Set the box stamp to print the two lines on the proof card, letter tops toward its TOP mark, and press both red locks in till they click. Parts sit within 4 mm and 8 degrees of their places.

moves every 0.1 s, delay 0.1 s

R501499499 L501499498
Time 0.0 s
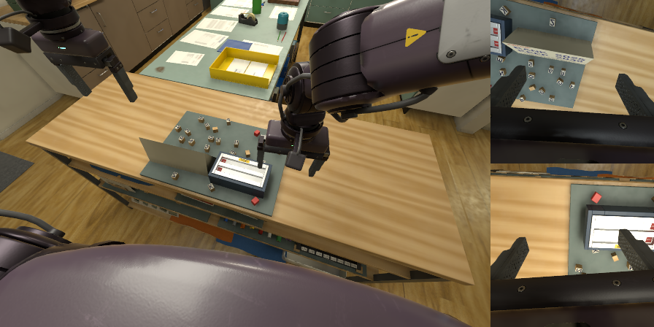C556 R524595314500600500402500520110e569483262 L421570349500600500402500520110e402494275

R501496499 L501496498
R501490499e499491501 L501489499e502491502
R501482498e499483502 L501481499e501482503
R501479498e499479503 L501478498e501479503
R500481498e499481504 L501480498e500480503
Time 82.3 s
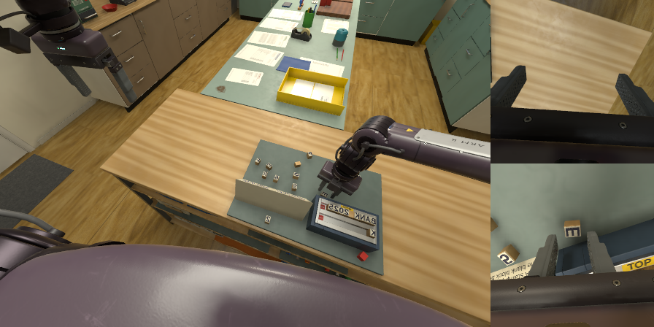C556 R573653325500600499579500439036e616552274 L420570349500600500402500519110e401494275

R500503498
R501507498
R501510499
R500511499
R500510499
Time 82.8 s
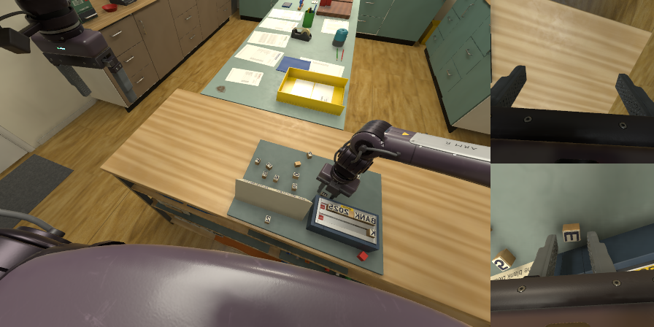C556 R573657325500600499579500439036e616554275 L420570349500600500402500519110e401494275

R500507499500500500476
R500503499
hold
hold
hold
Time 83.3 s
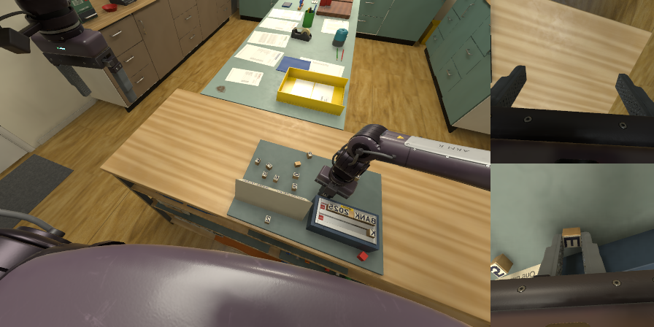C556 R573659325500600499579500439021e615555276 L420570349500600500402500519110e401494275

hold
R500498499
R500490499
R501480498501501500500
R503466495500504500500
R505456490500510500500
R512461476500524500500e515485476 Le502500503
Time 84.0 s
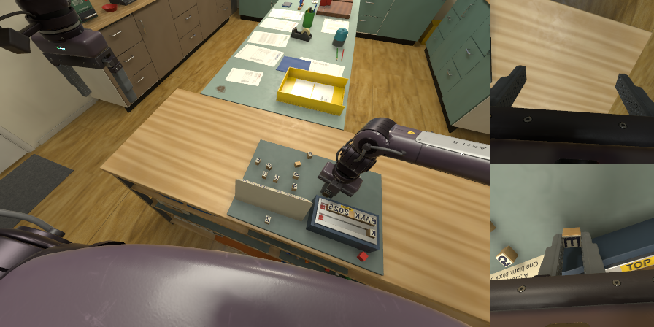C556 R573648324500600500576500435021e619549270 L420570349500600500402500519110e401494275

R520472462499539500500e519484464
R524485454499548500500e520492457
R525494451499551500500
R525500452500551500500
R523504455500547500500
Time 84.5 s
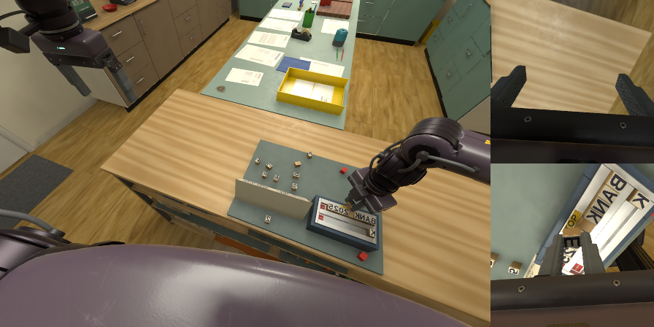C556 R584638302500600500506500400021e629548244 L420570349500600500402500519110e401494275

R515508469499533500500
R508511484499518500500
R503508494499507499500
R500503498
R499500499
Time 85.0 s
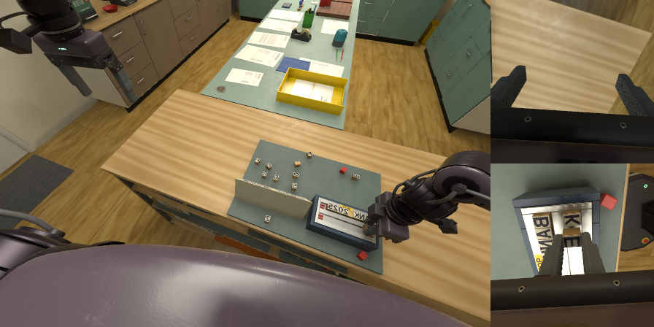C556 R591642291500600499463500407021e630550235 L420570350500600500402500519110e401494276

hold
hold
hold
R500500499501500501500
R500501498
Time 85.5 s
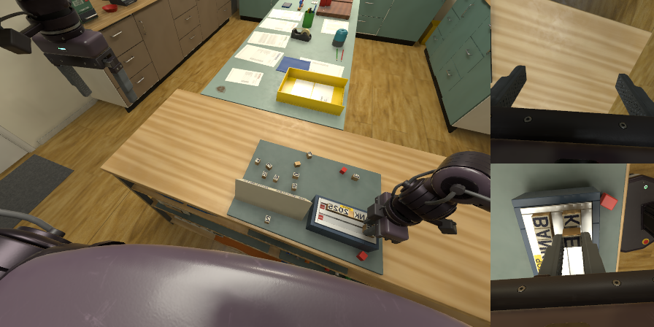C556 R590642291500600500464500407021e631550234 L420570349500600500402500519110e401494276

R499502497
R499502497
R500503498
R500504499
R500505499
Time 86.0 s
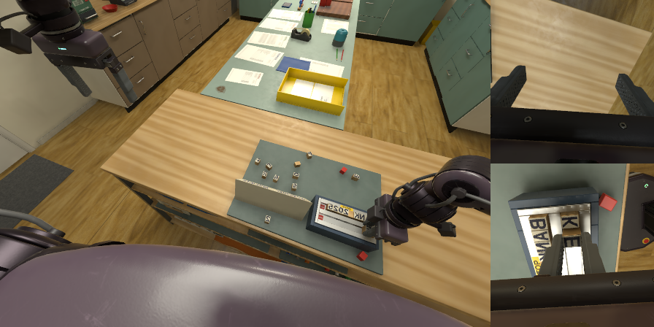C556 R590644290500600500464500407021e631551233 L420570349500600500402500519110e401494276

R500505499
R501505498
R502504498
R502503498
R501501498500500500510
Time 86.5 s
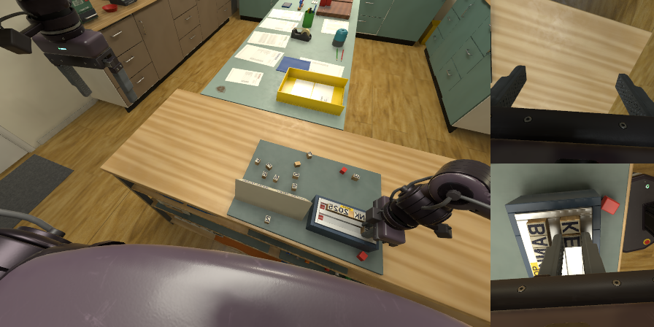C556 R591646290500600500464500407021e631551233 L420570349500600500402500519110e401494276

R501500499500500500506
hold
hold
R500499499
hold
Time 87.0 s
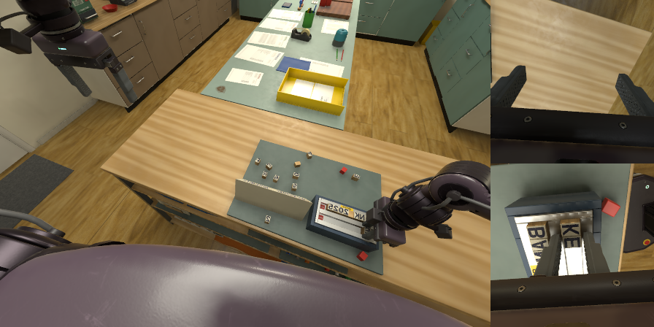C556 R591647290500600500464500407027e631551233 L420570349500600500402500519110e401494276

R499499499
hold
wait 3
R500491499
R501483501501499500500
R503480508501493500500
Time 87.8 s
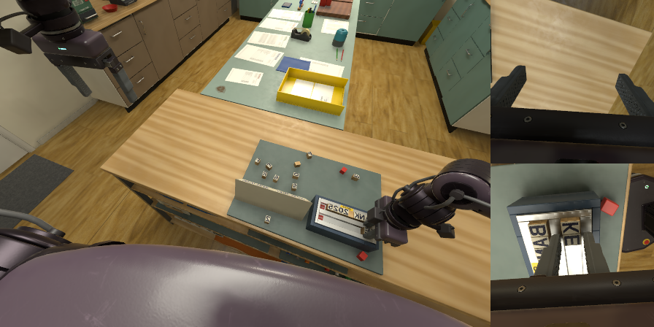C556 R591643290499600501464500407027e631551231 L420570349500600500402500519110e401494276

R506482518500486500506
R511491534500475500500e498492530 Le501501502
R515502547500465500500e494491542
R518508554500460499500
R518510555500459499500
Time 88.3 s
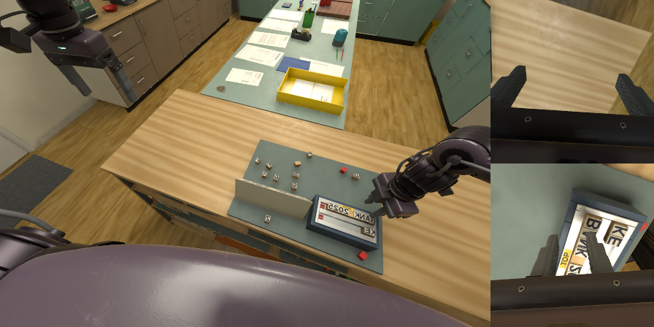C556 R599640310499600500516500401033e629547247 L420570350500600500402500519110e401494276

R518511554501459500500
R517513552501460500500
R517516550501461500500e477499547
R515517546501464500500
R511515533501475499500
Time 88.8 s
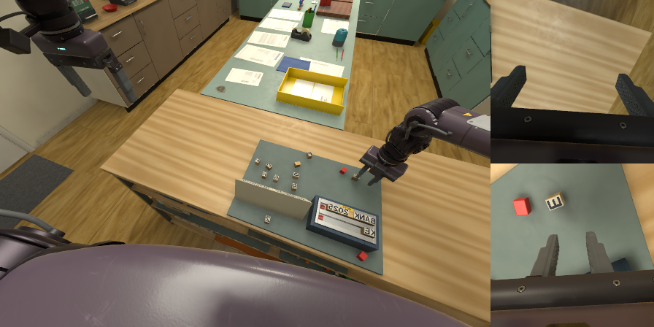C556 R608649339499600499579501438033e617547272 L420570349500600500402500519110e400494275

R506513518501486499500
R503507506501494500500
R501502500501498500500
hold
R500499498
